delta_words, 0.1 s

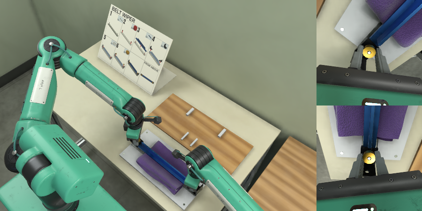R 123 1086 467, 0 100 0, 47 0 88, 25. L -105 1084 671, 0 100 1, -18 1 -98, 27. Base. Camera 1131, -1 79 62, 100 1 0

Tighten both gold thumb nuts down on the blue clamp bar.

R left 1 up 1 tipaway 0 open 15 L near 1 tipnear 1 open 13 B500500500
